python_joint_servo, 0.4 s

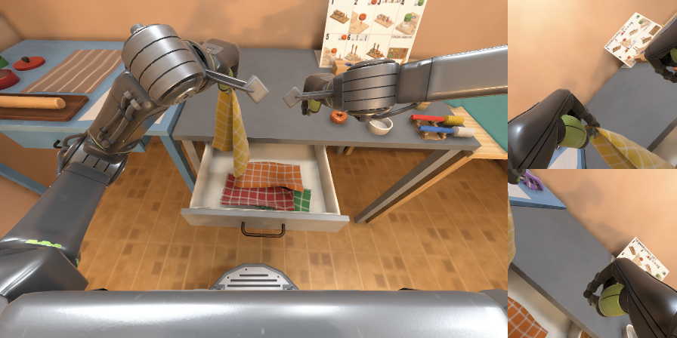R joints 129 43 -124 127 -129 61 -89, 497 -141 1001, 29 -1 -96, 95 11 29, 0, tips 10 46 122, 21 48 124, 6 44 68, -10 41 60, -21 40 55. L joints 68 21 -45 127 26 -105 43, 485 50 1076, 47 -2 -88, -84 29 -45, 0, tips 10 -41 124, 18 -49 125, 6 -45 63, -10 -43 56, -22 -42 51. Torso joints 349. Base. Head 0 54. Camera 95 -1 1308, 58 0 -81, 0 -100 0
right.servo_j([2.253, 0.744, -2.166, 2.213, -2.249, 1.064, -1.547])
right.gripper.move(0.000)
right.move_thumb(0.010, 0.046, 0.122)
right.move_index(0.021, 0.048, 0.124)
right.move_middle(0.006, 0.044, 0.068)
right.move_ring(-0.010, 0.041, 0.060)
right.move_little(-0.021, 0.040, 0.055)
left.servo_j([1.193, 0.364, -0.786, 2.217, 0.455, -1.829, 0.758])
left.gripper.move(0.000)
left.move_thumb(0.010, -0.041, 0.124)
left.move_index(0.018, -0.049, 0.125)
left.move_middle(0.006, -0.045, 0.063)
left.move_ring(-0.010, -0.043, 0.056)
left.move_little(-0.022, -0.042, 0.051)
torso.move(0.349)
base.move(0.000, 0.000, 0.000)
head.move(-0.001, 0.951)

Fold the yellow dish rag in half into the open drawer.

right.move_thumb(0.012, 0.045, 0.123)
right.move_ring(-0.010, 0.042, 0.060)
left.servo_j([1.213, 0.391, -0.766, 2.273, 0.499, -1.804, 0.697])
left.move_thumb(0.017, -0.063, 0.115)
left.move_index(0.021, -0.027, 0.114)
left.move_little(-0.021, -0.041, 0.052)
head.move(0.001, 0.950)
